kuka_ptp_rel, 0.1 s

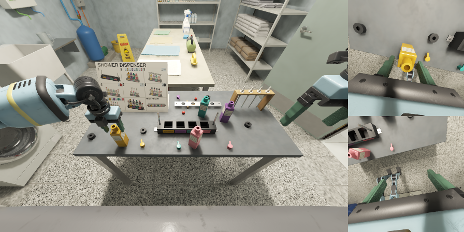R joints 122 74 -72 120 106 -110 50, 382 -363 1093, 0 0 -100, 0 -100 0, 110. L joints 111 53 -93 107 -94 85 -125, 486 267 909, 1 -1 -100, 2 -100 1, 59. Torso joints 427. Base. Head 0 48. Camera 182 0 1335, 67 0 -74, 0 -100 0

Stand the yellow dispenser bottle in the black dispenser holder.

L: PTP_REL {A1 -0.53, A2 -0.02, A3 -0.18, A4 -0.08, A5 -0.48, A6 -0.49, A7 0.00}
